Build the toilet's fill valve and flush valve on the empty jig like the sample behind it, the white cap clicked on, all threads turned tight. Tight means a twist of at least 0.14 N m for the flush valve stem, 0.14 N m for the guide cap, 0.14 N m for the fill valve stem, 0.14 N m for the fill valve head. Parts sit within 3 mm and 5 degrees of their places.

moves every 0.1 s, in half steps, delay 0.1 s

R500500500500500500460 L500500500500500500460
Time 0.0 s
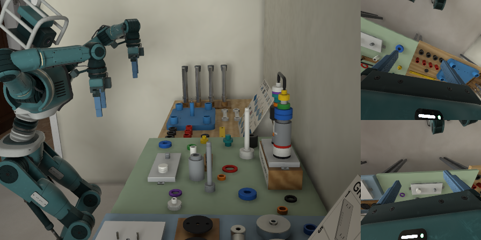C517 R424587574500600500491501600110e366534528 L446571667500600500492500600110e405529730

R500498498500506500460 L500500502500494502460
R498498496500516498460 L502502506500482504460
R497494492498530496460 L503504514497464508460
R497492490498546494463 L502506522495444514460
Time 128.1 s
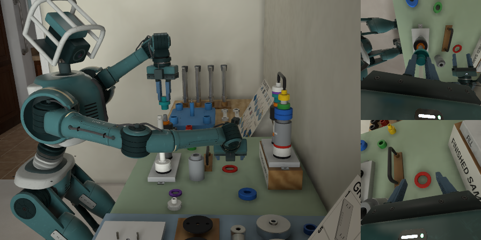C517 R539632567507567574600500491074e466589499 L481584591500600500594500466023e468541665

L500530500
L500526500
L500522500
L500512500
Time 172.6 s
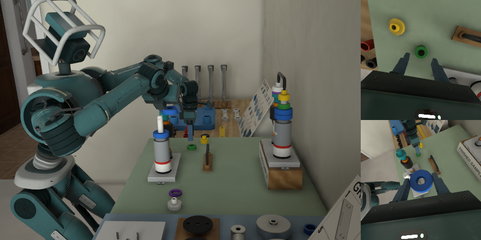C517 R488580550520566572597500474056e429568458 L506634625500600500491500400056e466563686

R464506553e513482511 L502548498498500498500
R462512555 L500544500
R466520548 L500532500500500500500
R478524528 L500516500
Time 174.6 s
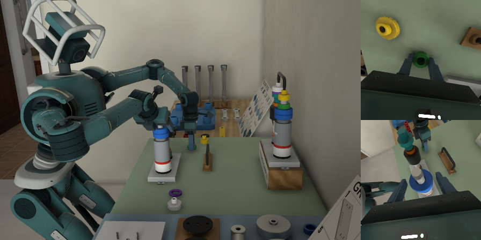C517 R477601564519567572597500474074e431573459 L506646625500600500491500400039e467568686

R497464482498508502500 L499450482500508500500
R500466478494518506500e484470495 L497438462500514500500
R503470462485536511500 L494420441500514500500
R506476446479554518500 L491406429500514500500e518450451
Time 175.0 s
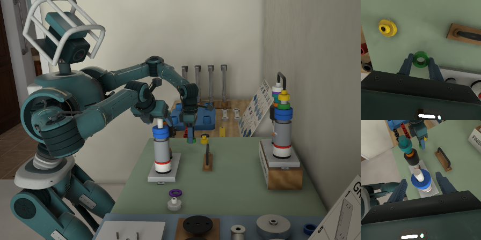C517 R477594559524570567594502465074e428569458 L506634619500600500484500401039e468564684

R513494433476564524500 L488398423500512500500
R519514427476566526500 L486400421500510500500
R523536430476568528500 L482402418500510500500
R525552436478568530486 L474404416500512500500
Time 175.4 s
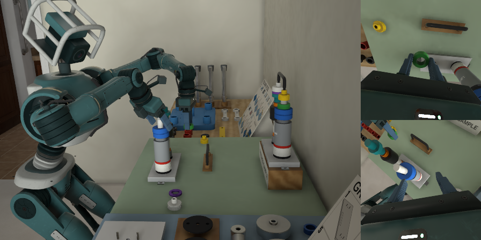C517 R481594545536585539567506426074e426562458 L503613603500600500476500403039e471554673

R524568442480568531500 L466406415500512500500
R522578449482568533500 L458414417500514502500
R519590457485568535500e546500528 L446420418500518502500
R517596463489568535500 L434432421498524500500
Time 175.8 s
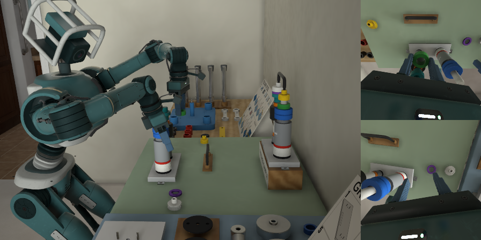C517 R485607534529595512527504404060e433561462 L496596587500600501468501405039e472544659

R513600467495566534500 L422444422498530500500
R510596473500560530500 L417460430500532500500e488468443
R507574481502546522500 L434478449500526500500e489476457
R505546490501530514500 L456492469500518500500
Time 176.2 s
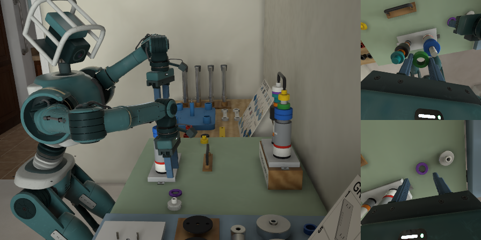C517 R489630527505600499475501403060e441565466 L478583569500600501447501415039e470537645

R502522496502514506500 L481498487
L494500496
R500500500500500500500
hold
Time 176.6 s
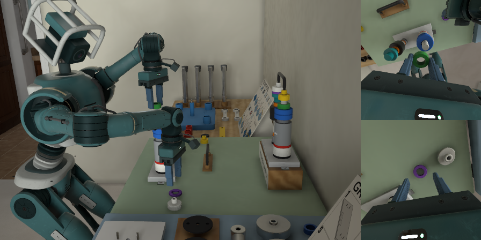C517 R489634526500600500465500406060e443568467 L474582566500600501442501418039e469535642

hold
hold
R500500500500500500497
hold
R500500500500500500497
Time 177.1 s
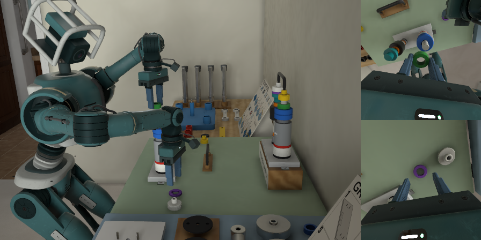C517 R489634526500600500465500406057e443567467 L474582566500600500443501418039e469535642

hold
hold
hold
R500510500 L509502487
R502524502 L518506475
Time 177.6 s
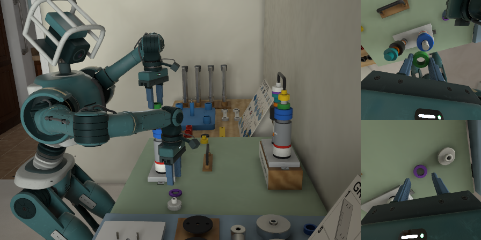C517 R489634526500600500465500406054e443567467 L474582566500600500443501418039e469535642

R502542502 L518518473
R500550500 L513526481
R500544500 L505530490
R500532500500500498497 L500530496
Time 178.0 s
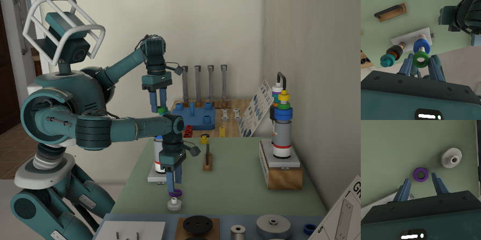C517 R489641526500600500465500406054e444571468 L478586562500600501443501418039e471537637

R500516500500500498496 L500540500
R500506500500500500500 L500550500
R500500500500500500497 L500546500
L500532500
